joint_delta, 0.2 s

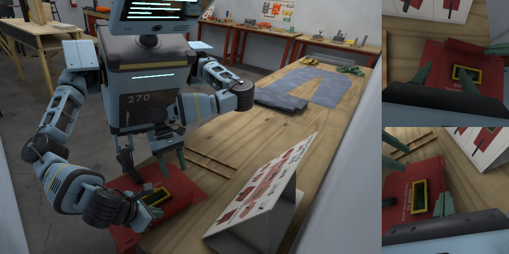R joints 80 30 -53 70 -77 83 -75, 560 -125 876, -18 72 -67, 97 23 -2, 1. L joints 113 5 -103 114 -127 96 125, 436 -19 908, 57 9 -82, 23 -97 4, 66. Torso joints 427. Base. Camera 991 -276 1468, -75 41 -52, 44 89 7

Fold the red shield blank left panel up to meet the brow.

R498500500499498495496499 L514553452523435475503500 B500500500
